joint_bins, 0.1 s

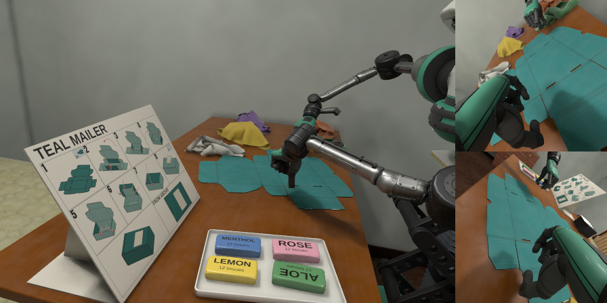R joints -68 113 43 87 160 -49 -102, 474 -296 40, 5 20 -98, 20 96 21, 20, tips 17 21 107, 17 71 108, 6 43 74, -10 40 66, -21 39 60. L joints 42 41 -38 95 86 -64 -47, 511 107 55, 4 -19 -98, -28 94 -19, 24, tips 16 -20 107, 17 -74 108, 6 -44 75, -10 -40 66, -21 -39 60. Torso joints 235. Base. Camera 478 1004 434, 23 -92 -32, -96 -26 5

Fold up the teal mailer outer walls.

128 128 128 128 128 128 128 51 128 129 128 128 128 128 128 128 128 128 128 128 128 128 128 130 124 127 120 132 125 116 51 128 128 128 128 128 128 128 128 128 128 128 128 128 128 128 128 128 128 128
